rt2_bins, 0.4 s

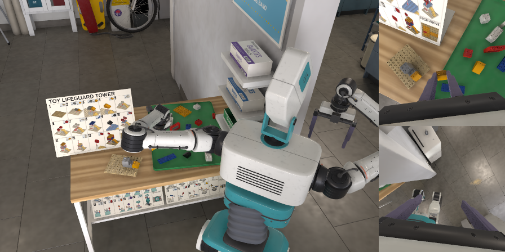R 330 -174 303, 0 0 -100, 0 -100 0, 128. L 148 587 86, 10 28 -95, 96 -29 1, 30. Base. Camera -895 -132 1246, 69 34 -64, 46 -89 2

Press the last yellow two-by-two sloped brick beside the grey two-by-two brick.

0 128 128 128 128 128 128 0 66 157 127 128 130 221 255 128 128 128
